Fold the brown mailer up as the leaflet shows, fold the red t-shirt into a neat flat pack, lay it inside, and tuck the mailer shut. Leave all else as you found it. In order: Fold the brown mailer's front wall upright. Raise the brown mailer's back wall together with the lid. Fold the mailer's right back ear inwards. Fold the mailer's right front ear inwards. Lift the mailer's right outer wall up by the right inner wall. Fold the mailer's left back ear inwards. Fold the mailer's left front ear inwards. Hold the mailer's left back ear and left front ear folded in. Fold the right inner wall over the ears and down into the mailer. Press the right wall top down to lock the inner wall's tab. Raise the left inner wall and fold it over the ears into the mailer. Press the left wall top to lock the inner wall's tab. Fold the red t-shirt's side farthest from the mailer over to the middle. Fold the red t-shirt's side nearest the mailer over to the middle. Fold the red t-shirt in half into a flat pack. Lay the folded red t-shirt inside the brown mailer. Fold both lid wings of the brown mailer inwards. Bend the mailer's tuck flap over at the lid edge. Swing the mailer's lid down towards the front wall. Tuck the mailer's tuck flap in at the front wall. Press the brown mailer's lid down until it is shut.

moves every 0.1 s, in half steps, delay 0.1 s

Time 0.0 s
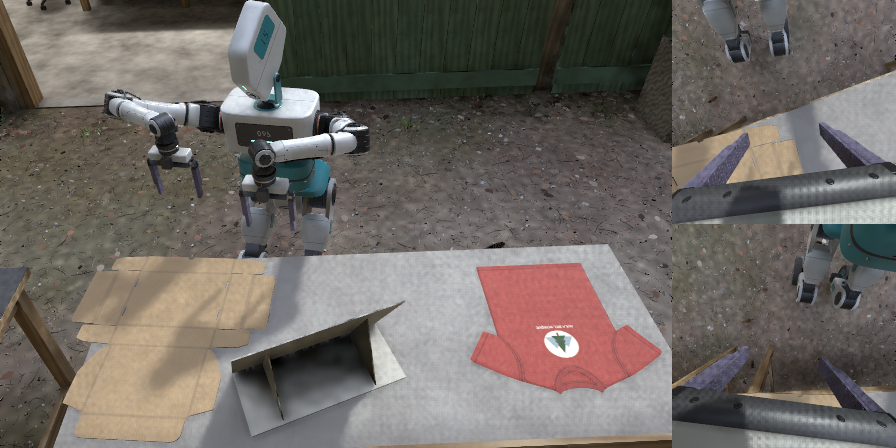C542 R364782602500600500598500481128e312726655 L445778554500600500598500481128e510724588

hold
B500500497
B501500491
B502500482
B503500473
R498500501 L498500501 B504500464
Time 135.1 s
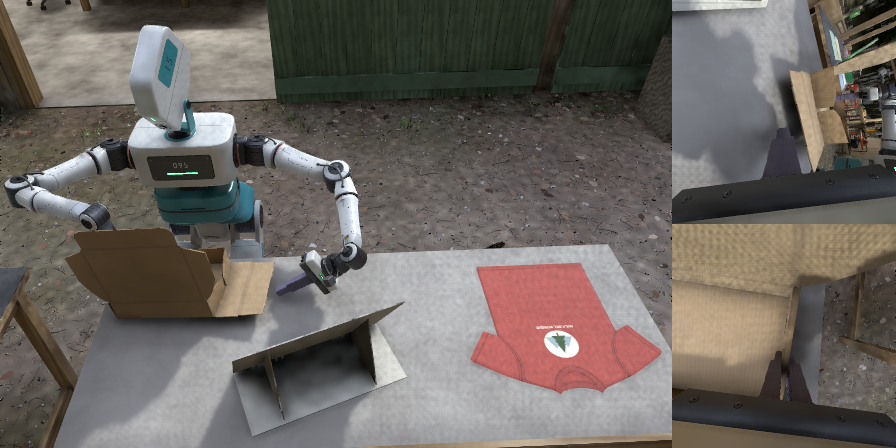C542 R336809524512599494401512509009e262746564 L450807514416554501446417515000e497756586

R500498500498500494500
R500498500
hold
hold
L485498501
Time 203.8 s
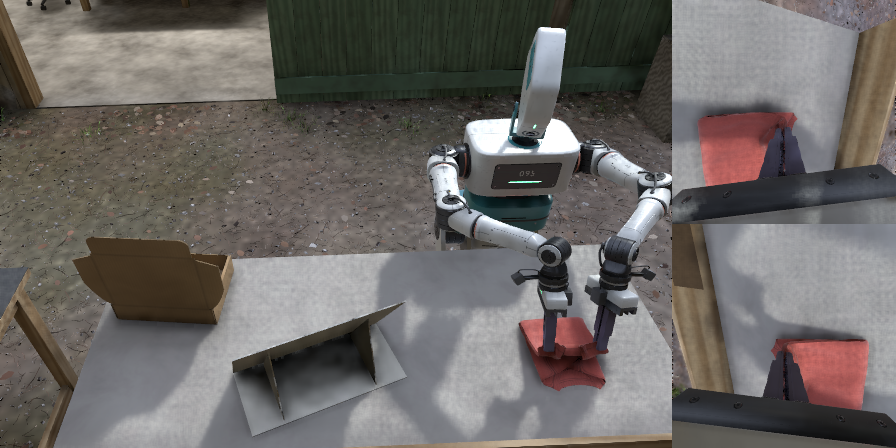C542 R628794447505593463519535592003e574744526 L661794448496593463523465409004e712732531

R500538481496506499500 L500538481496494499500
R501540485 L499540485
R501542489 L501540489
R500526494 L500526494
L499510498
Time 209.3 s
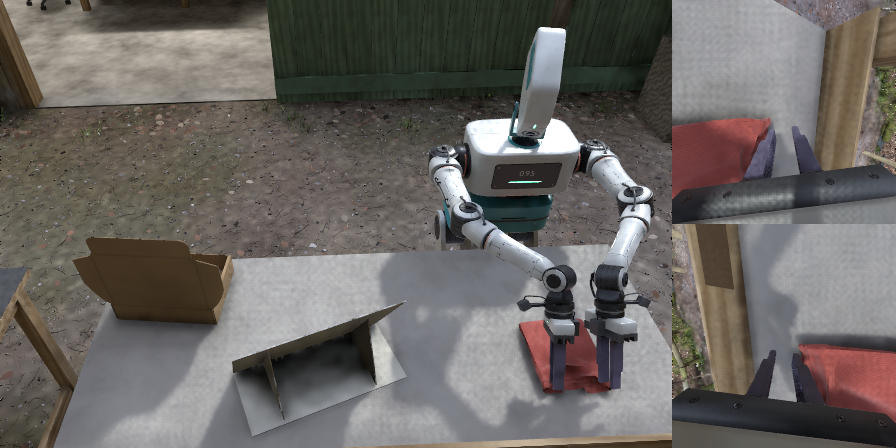C542 R628798427500583445519554582029e586748526 L661799427502584445522446419040e699740528

R501492508 L500492506504502501495
L500502500500500500500
R497500499500500500495
hold
R502500499500500500495
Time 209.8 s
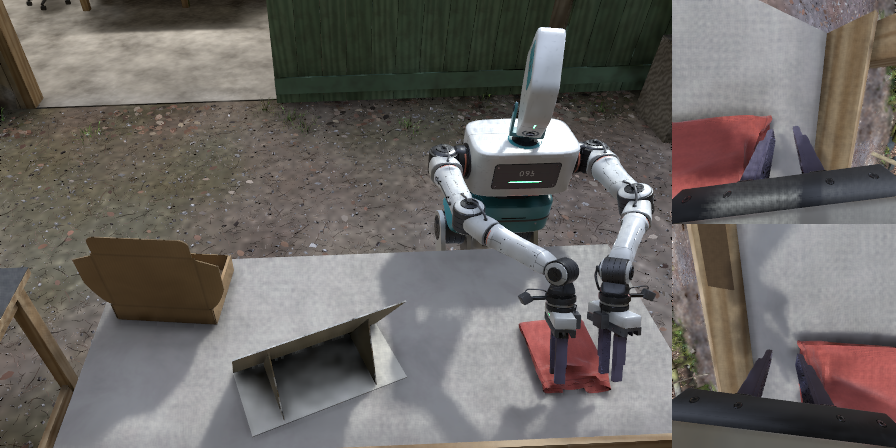C542 R628796428501585447519552583043e586747526 L661796429501585448522449417034e700740528

L500502500500500500495
R500500500500500500495
hold
hold
hold
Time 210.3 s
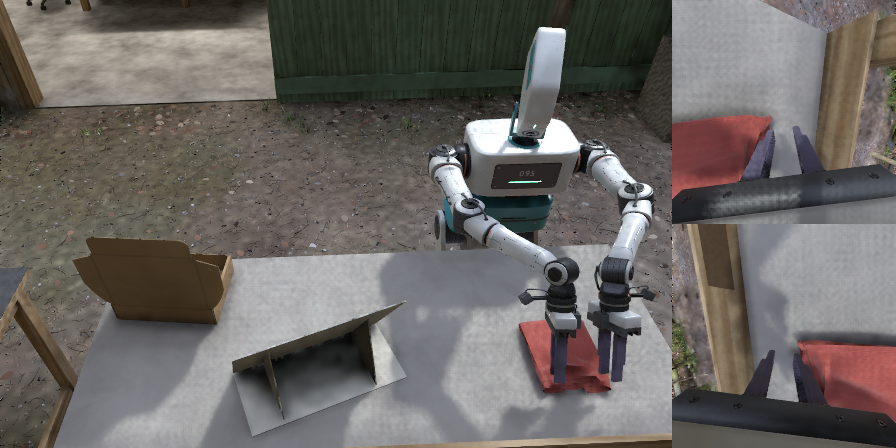C542 R629796428501585447519552584034e587747526 L661797429501585448522449417034e700740528

R495498510503486501500 L501496508503502501500
R492494520503472503500 L503494516505502503500
R491492522503468503500 L504494520504504501500
R492492522503468503503 L503494520504504501503
R491494522503468503500 L504494518505504503500
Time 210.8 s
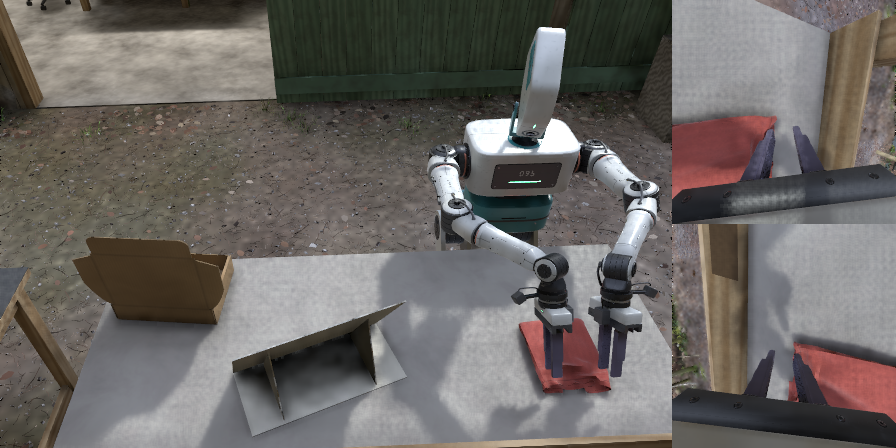C542 R627795432509586450501550586034e578747526 L662796432500587450520451415034e703738529

R491494522503468503500 L504494518505504503500
R491492522503468501500 L504496520507504502500
R491492522503468501500 L503494520506504500500
R491494522503468503500 L504494518504504501500
R491494522503468503500 L504494518505504503500
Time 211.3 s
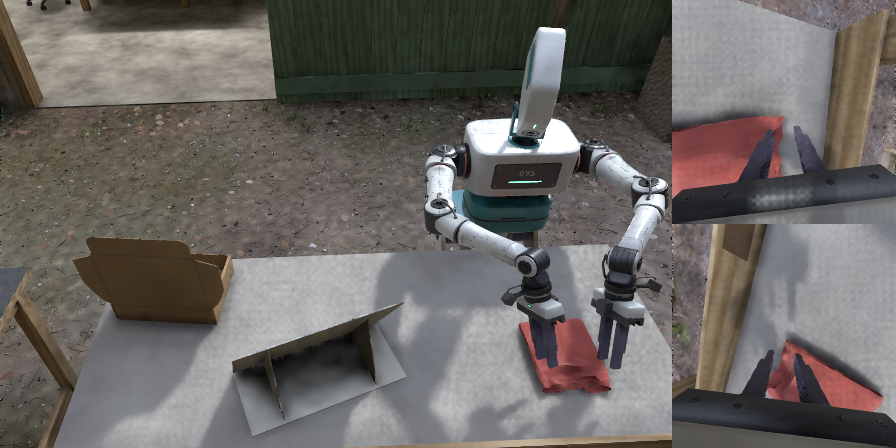C542 R624793438521588456473548584037e567748527 L663794438496589455518456412037e708736529

R491492522503470503500 L504496520505504503500
R491492522503470503500 L503496520504504501500
R493494523499468503500 L504496518506502498500
R492498522492468503503 L504498518505500496503
R492500522490468501500 L502500518505500496500
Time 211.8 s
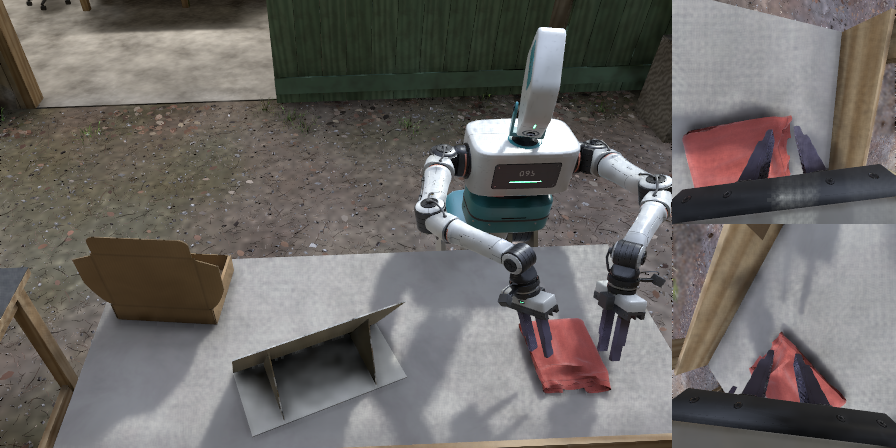C542 R622791445531588464446547569037e559749529 L664793443495591459515460409037e713734531

R492498522491468503500 L504500520507502496500
R492498522491468503500 L503500520507502496500
R494498521490468501500 L503500520505502496500
R495500523490468501500 L502500518505500496500
R495500523491470503500 L503502520507500496500
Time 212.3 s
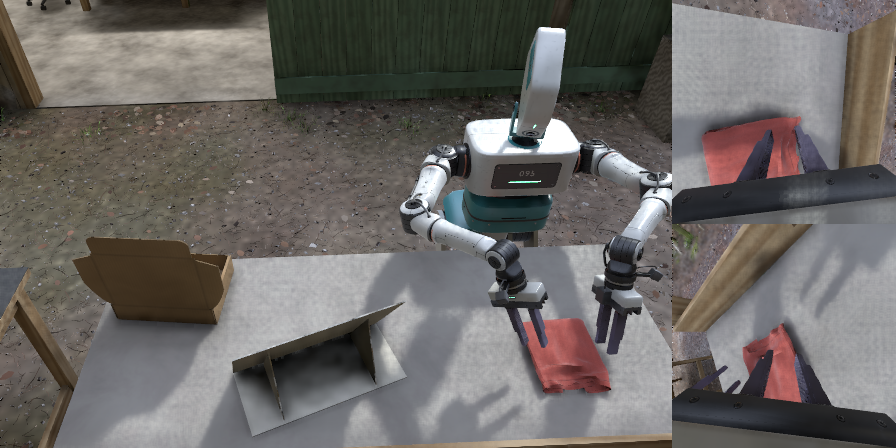C542 R620791451540585467427552544040e550752532 L665793449498593464513465407040e713732531

R492498522491470503500 L503502520506502494500
R493498523492468501500 L504500518504502494500
R493498523492468501500 L502498518505500496500
R493500523491468503500 L503500520505500496500
R493500523491468503500 L503500520505502496500
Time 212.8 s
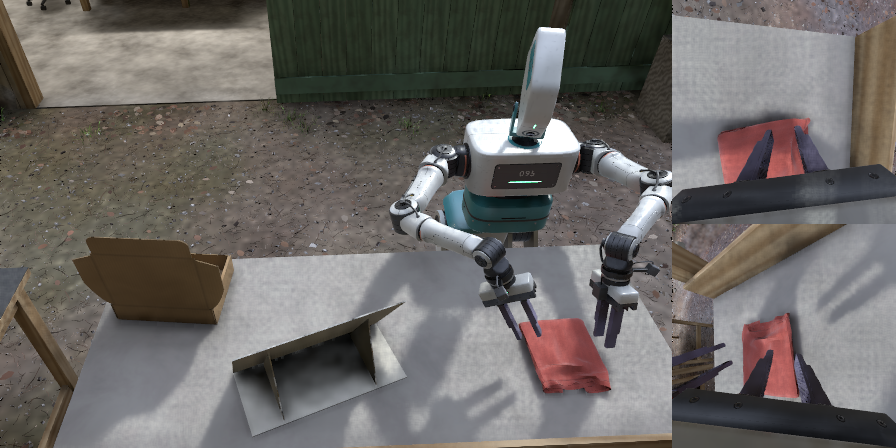C542 R618790458547583472416553515040e544755535 L665793454502595469510469406040e713731532

R493500523490468501503 L504500518505500496503
R497500522488470502500 L502502518506500494500
R502502518485470501500 L498504520506502492500e491490505
R504504518484470501500 L498504520504502492500
R502504518482470502500 L498502520504500494500
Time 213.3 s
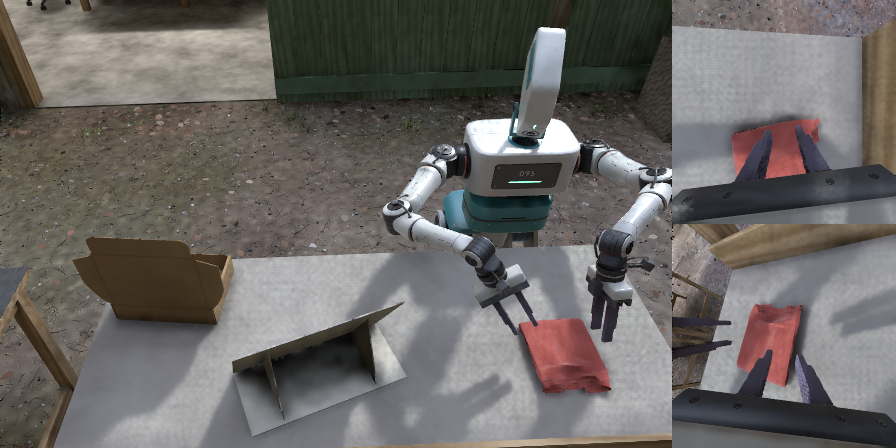C542 R617791463554581476416551483043e539758538 L666793459508596473507473404043e712729532

R503502520483470499500 L498502520504500494500
R504502520483472499500 L498504520504502492500
R504504518484472501500 L498504520506502492500
R504504518484470501500 L498502520506500494500
R502502518483470499500 L497502518504500494500
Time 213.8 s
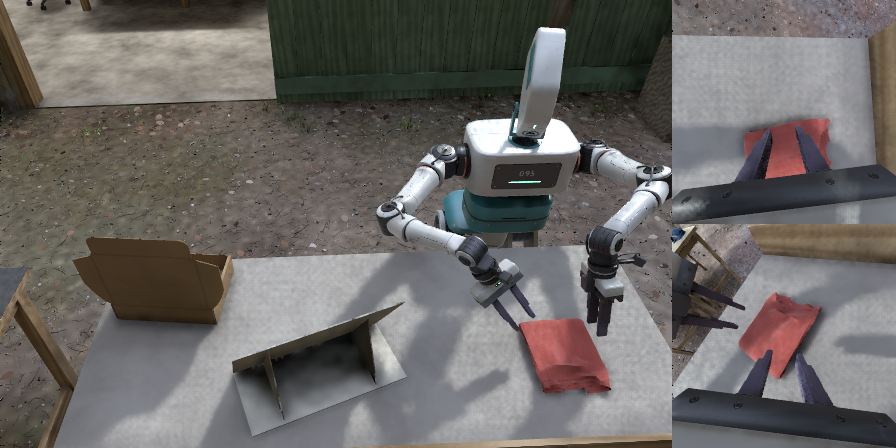C542 R618791469560577479425545452043e535761541 L665794465513597477505477403043e710728532

R503504520483470499500 L498504520504500492500
R503504520484470501500e489504510 L498504520504502492500
R503504520484470501500 L498504520504502494500
R503502520481472500500 L498502520504500494500
R504504520483472499500 L497502518504500492500
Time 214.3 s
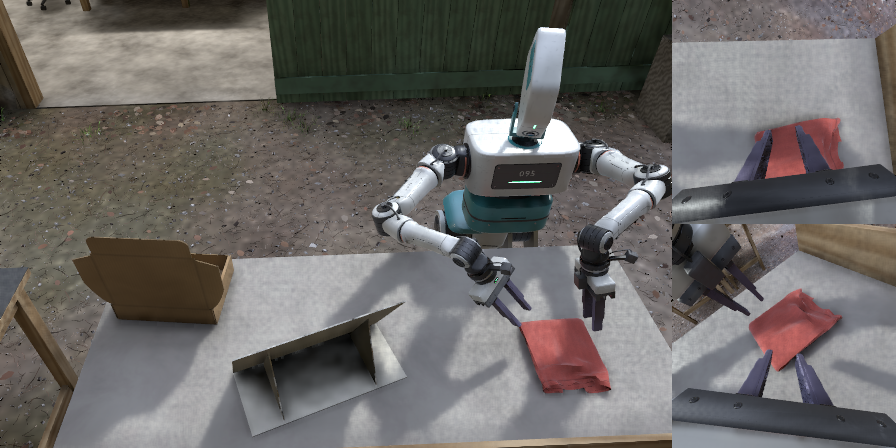C542 R619792474565574483442534426043e532764543 L665795470519596481503480402043e708727532

R509506514481472500500 L497506518503500491500
R516510509481474500500 L497508516503498491500
R518512509481476500500 L497508516503498491500
R518512509479476501500 L495510516503498491500
R518512509479476501500 L495510516503498491500
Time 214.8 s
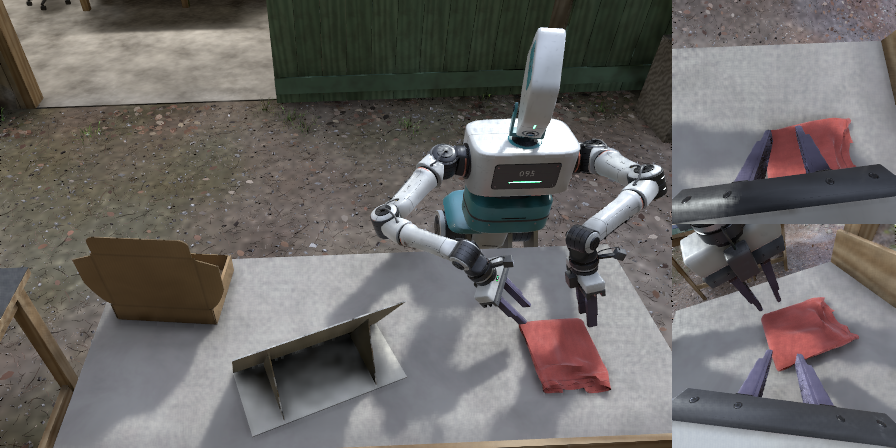C542 R623795478568572486463518409043e532767544 L664797475528595484502483402043e703727532

R517512507481476500500 L494508515503500491500
R518512509481476500500 L494508515503500491500
R518512509478476499500 L495510516503498491500
R518510509478474499500 L497510516503498491500
R518512509481474500500 L494510515501498491500
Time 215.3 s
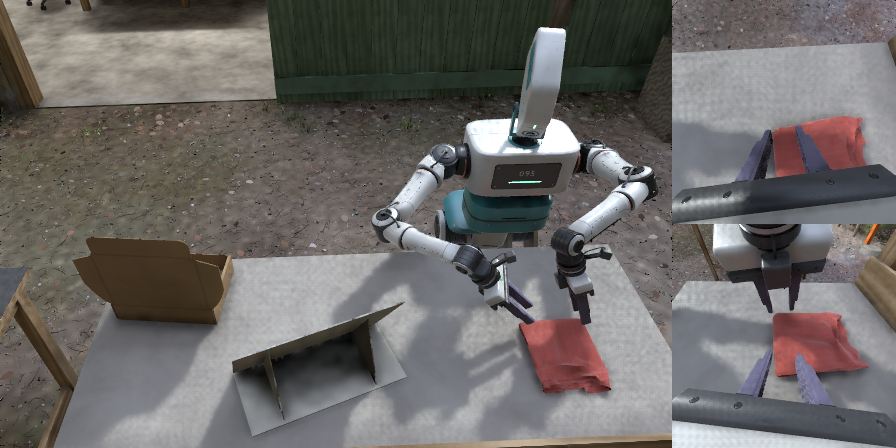C542 R627798480571569489483501401043e533770544 L662799479536592487502485401043e699728532

R517512507481476500500 L495508516501498491500
R515512508481478500500 L495508516503498491500
R510506505487486500500
hold
R500500500
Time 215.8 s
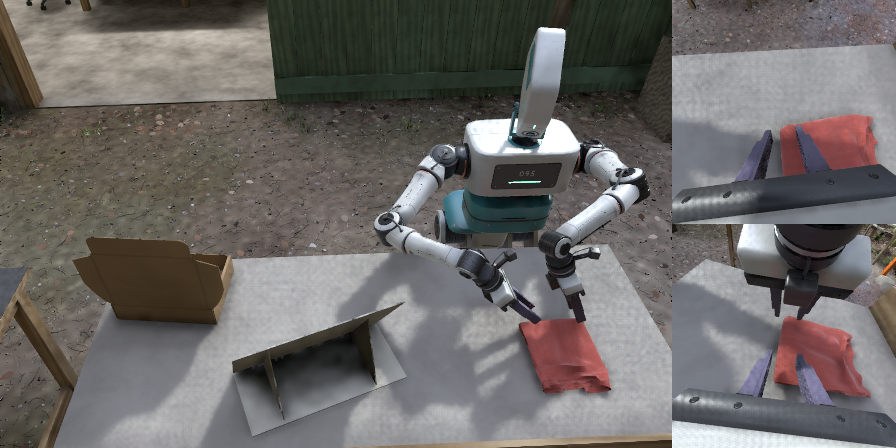C542 R631800481573568492502486401043e535773543 L661801482542590489502487401043e693729532

hold
L500500500
hold
R500506500 L500506500
R500516500 L500516500
R499522498 L500524500
R499524498 L499524498499500498500
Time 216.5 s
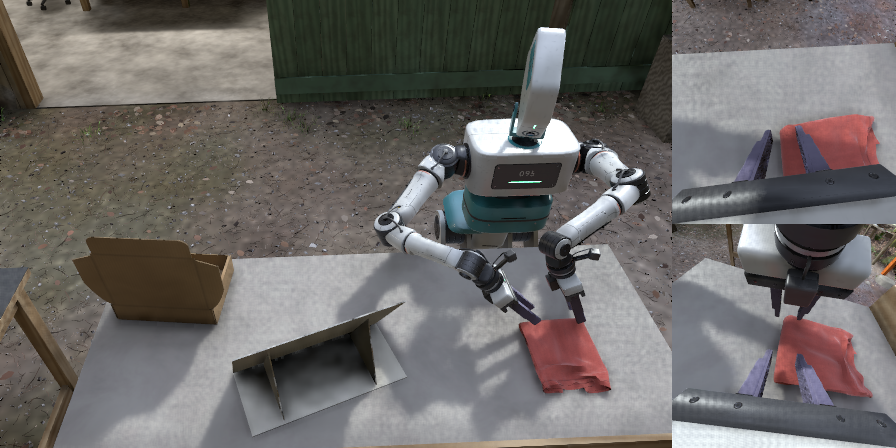C542 R631803481573568492502486401043e535774544 L661804482542590489502487401043e694731531

R500526500 L499524498
R499524498 L499524498
R499524498 L499524498
R502524499 L500524500
R501518497500500500494 L501518497500500500494
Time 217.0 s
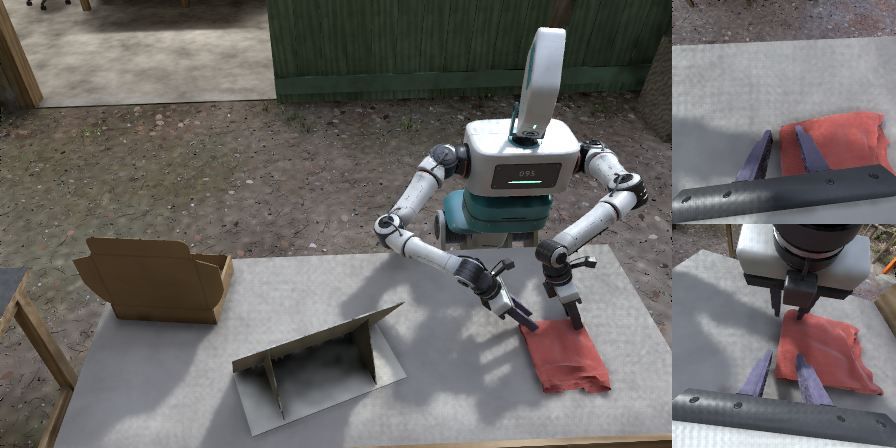C542 R631809481573568492502486401043e535777544 L661810481543590489502486401043e693734530

R501508496 L501508496
R498504494 L500504494
R500504494 L500504494
R500504494500500500495 L501504496503500501495
R500506494500500500495 L500504494
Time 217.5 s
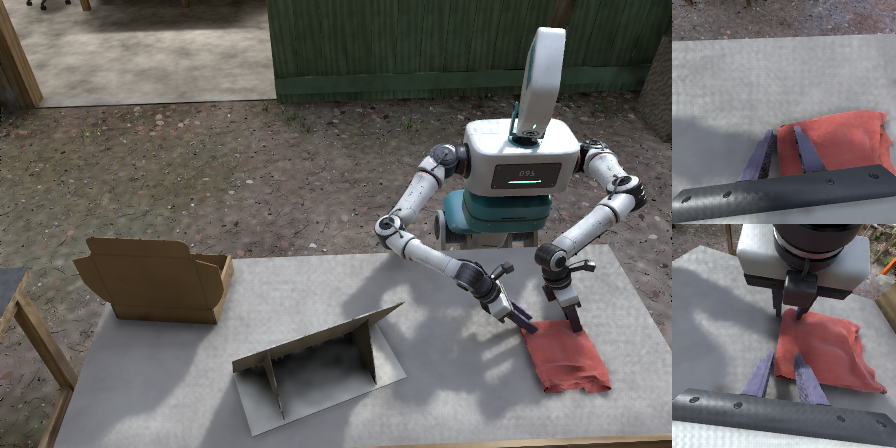C542 R631811480573567491502485401034e536778544 L661811480543590488502486401032e692735530

R501506496503500501495 L501506496500500500495
R499506496503500501495 L501506496
R501506496503500501495 L501506496502500499495
R500508494501500502495 L500506494
R500508494501500502495 L500506494501500502495
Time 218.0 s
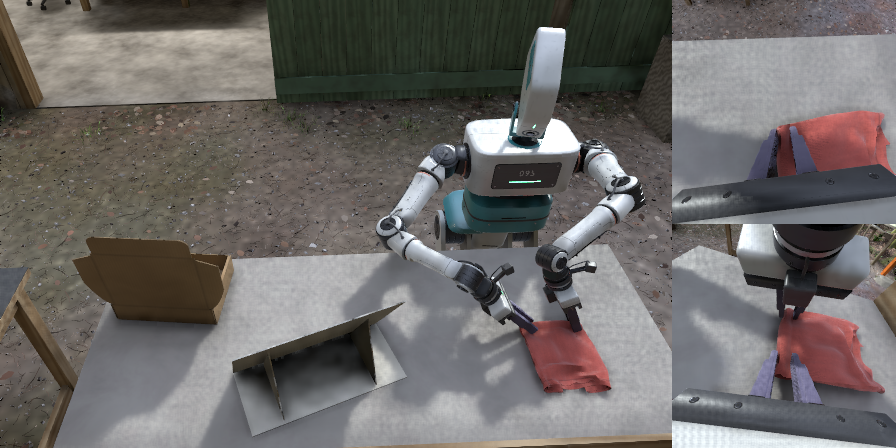C542 R631810478574567492502486401022e537778543 L661811479543589489503486401023e691736530

R498508494503500501495 L500508494
R498508494503500501495 L500508494502502499495
R498508494501500502495 L500508494
R498508494501500502495 L501508496500500500495
R499510496501502502495
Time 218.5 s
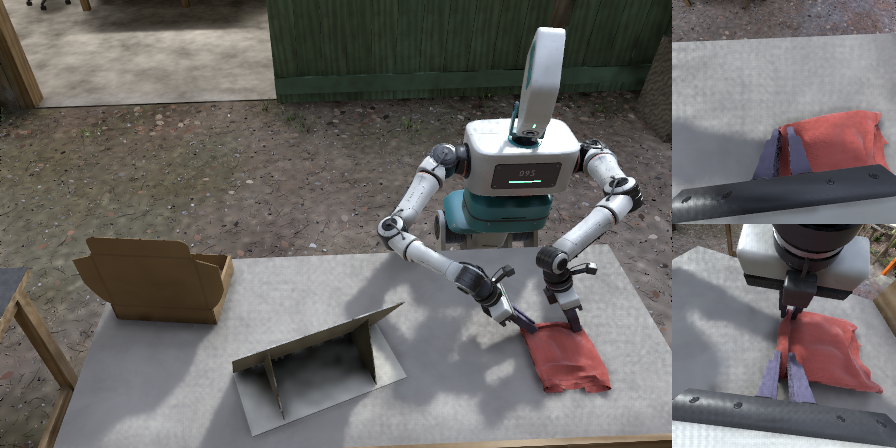C542 R631810477574567492502486401012e538778543 L661811478543589488502486401010e691736530

L499510498503500501497
R499508498501500502497
hold
hold
L500510500500500500497
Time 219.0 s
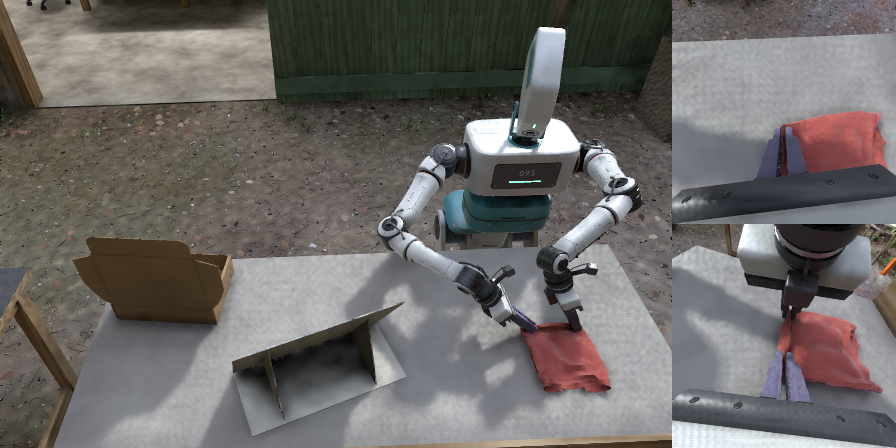C542 R631810477574567491502486401007e538778543 L661811477543590489502486401008e690736530

R499508498501500502497
R499508498501500502504
R499508498501500502504
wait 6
R499500496 L501500497503500501500
R499490496503500501500 L501490496
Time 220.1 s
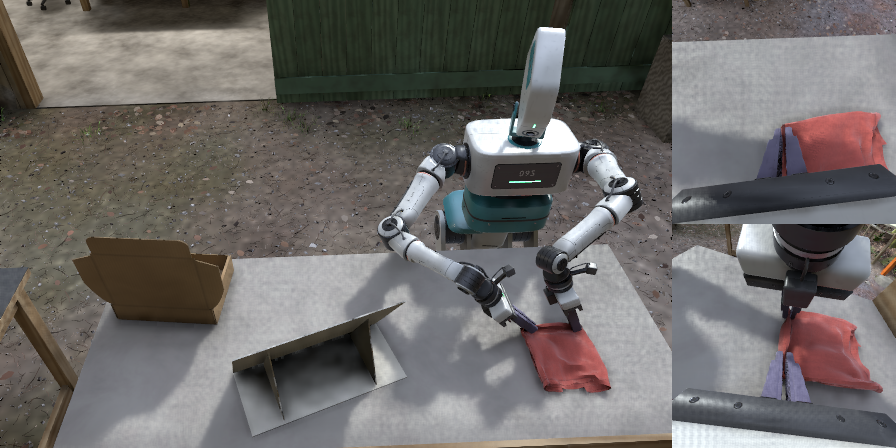C542 R631810477574567492502486401006e538778543 L661811477543590488502486401007e690736530

R499482496 L501484496503500501500
R501476496503500501500 L501476497504500501500
R500470494 L501470496
R499464492503500501500 L499466492
R500464494 L499462492502500499500
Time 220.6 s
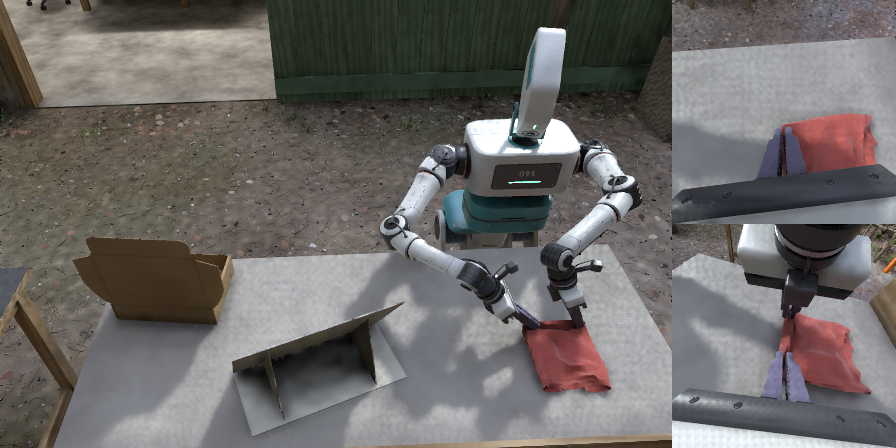C542 R631803475573568493502488401006e540774540 L661804476543590491502489401007e689734531

R499462492502502499500 L499462492
R500462494504500499500 L500464494502500499500
R502460493 L502462493502500499500
R500462494502500499500 L502460493502500499500
R500464494 L500464494502500499500
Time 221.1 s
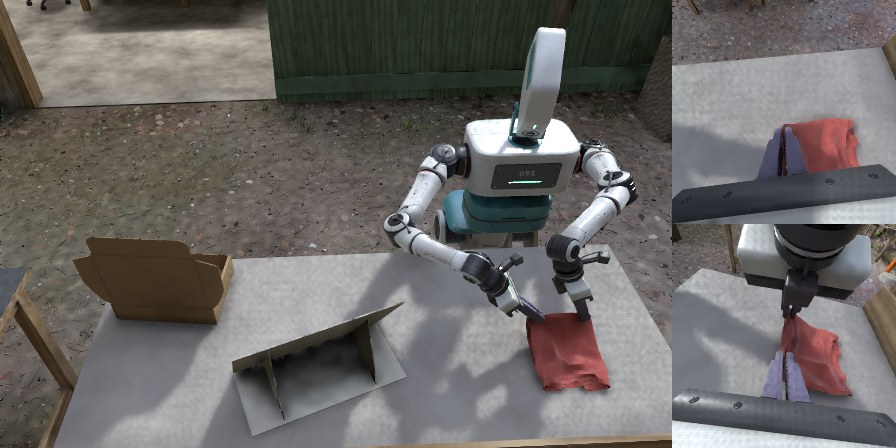C542 R631792473573568495502490400006e542769537 L661793474543590493502491400007e685731532

R501478496 L499478496
R499492498501500502500 L499494498
hold
R500502500
hold
hold
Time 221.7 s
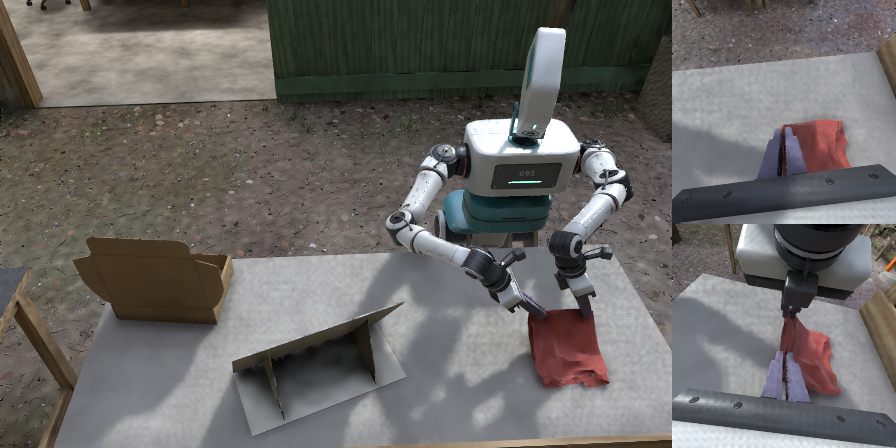C542 R631789473573568495502491400006e543767536 L661790473543590493502491400007e683731533

hold
L502500499
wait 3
R500496500 L500498500
R500486500e498482501 L500488500e500484500
R500472500e498468501 L500472500e500468500
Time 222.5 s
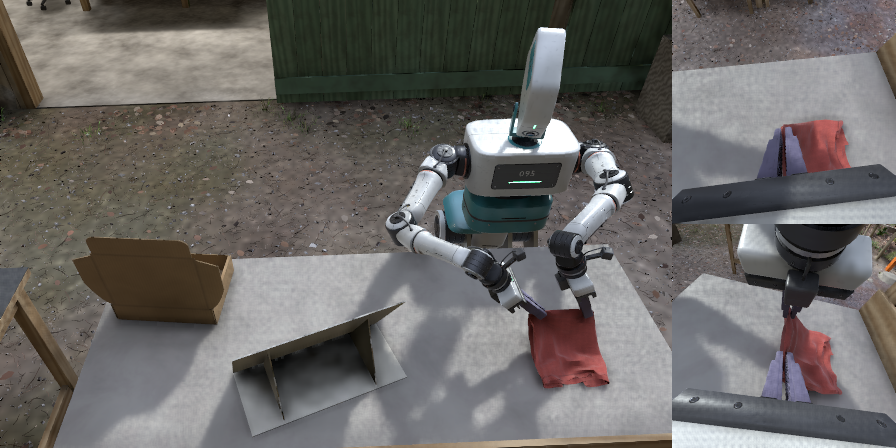C542 R631789473573568495502491400006e543767536 L661790473543590493502491400007e684731533

R498458501e498458501 L500458500e500458500
R500450500e500454500 L500450500e498454501
R500444500e499450498 L500446500e497452503
R500452500e500456500 L500452500e499458503
R498460501e500460500 L500460500e500462500
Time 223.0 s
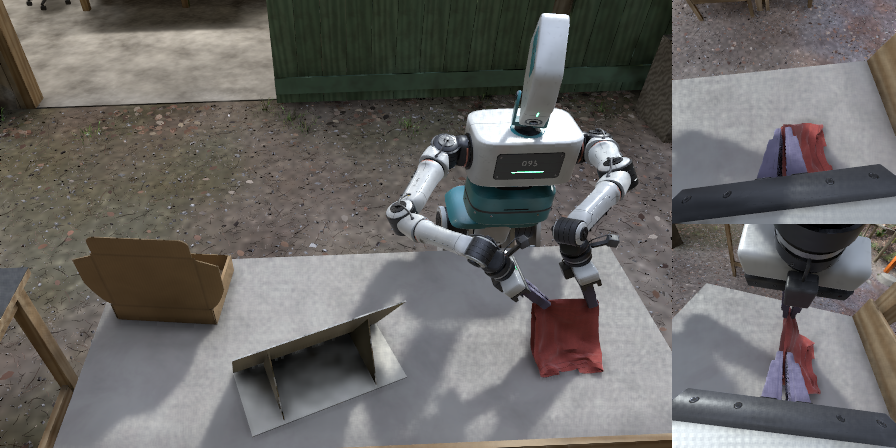C542 R631777473573568495502491400006e543755536 L661778473543590493502491400007e683720533

R500464500e498462501 L500464500e502462499
R500462500e500462500 L500462500e500460500
R500460500e500460500 L500460500e500460500
R500462500e500460500 L500460500e500460500
R500462500e498462501 L502462499e502460499
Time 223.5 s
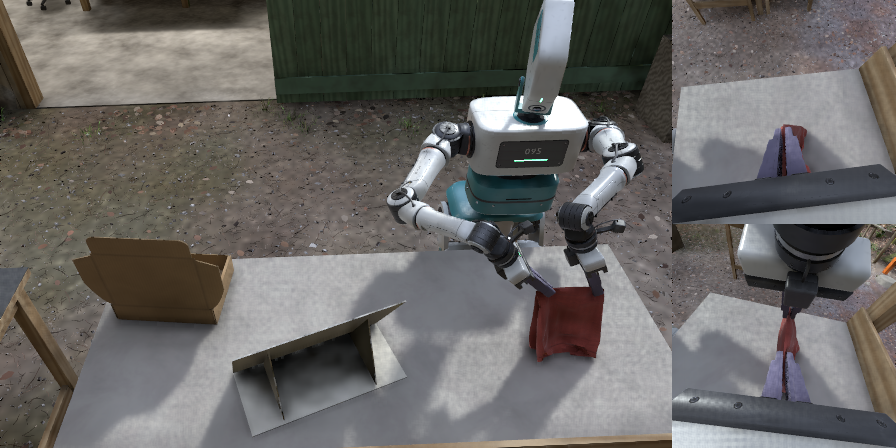C542 R631765473573568495502491400006e543742536 L661766473543590493502491400007e683707533

R500468500e499464503 L502468499e504462499
R500482500e499476503 L500482500e503474497
Re499492503 Le502490499
hold
hold
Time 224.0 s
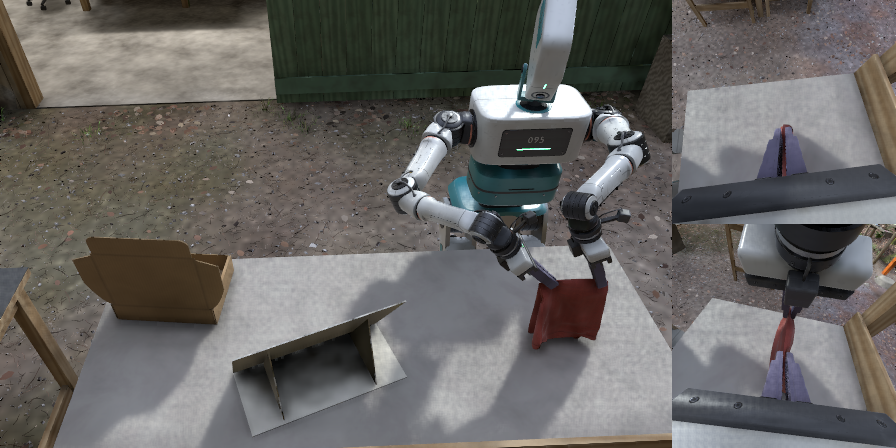C542 R631760473573568495502491400006e543737537 L661761473543590493502491400007e684701533

hold
hold
hold
hold
hold
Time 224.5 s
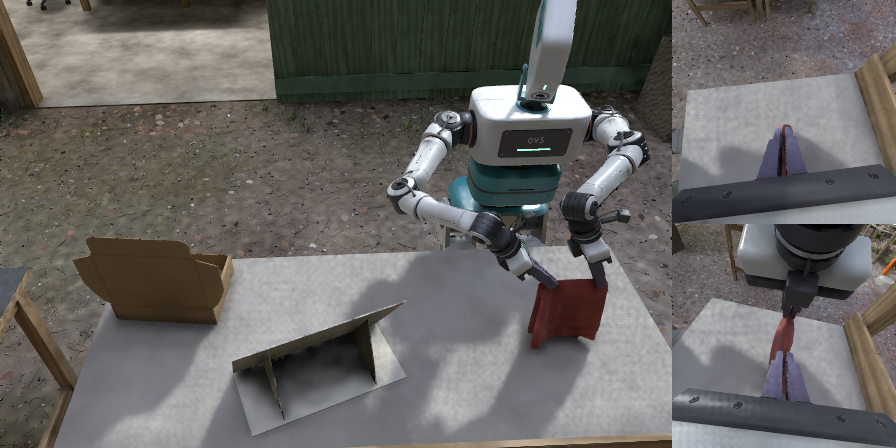C542 R631760473573568495502491400006e543736537 L661761473543590493502491400007e684701533

hold
hold
hold
hold
hold
